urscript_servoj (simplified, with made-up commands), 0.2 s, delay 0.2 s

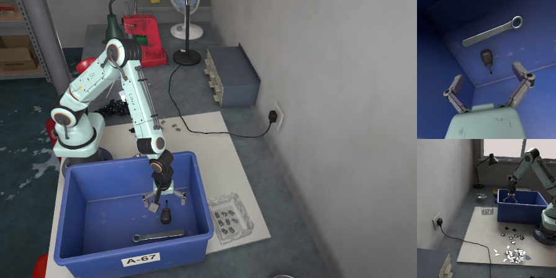R joints 6 38 -39 117 -26 28 -120, 285 -189 99, 0 -1 -100, -100 -8 0, 92. Camera 354 -654 858, 6 70 -71, 100 -2 7
servoj([0.1009, 0.6682, -0.6870, 2.0490, -0.4599, 0.4909, -2.0926])
rq_move(1)

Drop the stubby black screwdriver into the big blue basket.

servoj([0.0156, 0.3931, -0.7658, 1.9625, -0.4084, 0.8428, -2.0805])
rq_move(0)
